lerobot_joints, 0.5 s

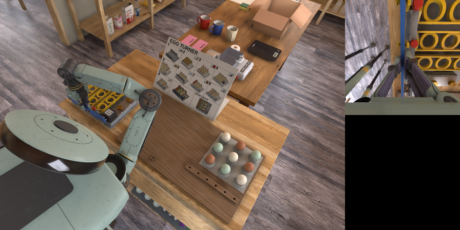R joints -15 115 -70 105 -60 101 25, 341 410 87, 0 0 -100, 98 21 0, 7. Torso joints 524. Base. Camera 144 -388 985, 44 41 -80, 73 -68 4
{"j1.pos": -14.8, "j2.pos": 115.2, "j3.pos": -69.8, "j4.pos": 105.0, "j5.pos": -60.1, "j6.pos": 101.2, "j7.pos": 24.9, "grip.pos": 6, "t1.pos": 523.9, "forward.pos": 0.0, "left.pos": 0.0, "turn_left.pos": 0.0}

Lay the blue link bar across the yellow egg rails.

{"j1.pos": -14.9, "j2.pos": 115.4, "j3.pos": -69.7, "j4.pos": 104.6, "j5.pos": -60.0, "j6.pos": 101.4, "j7.pos": 24.8, "grip.pos": 0, "t1.pos": 523.8, "forward.pos": -0.1, "left.pos": 0.0, "turn_left.pos": 0.0}
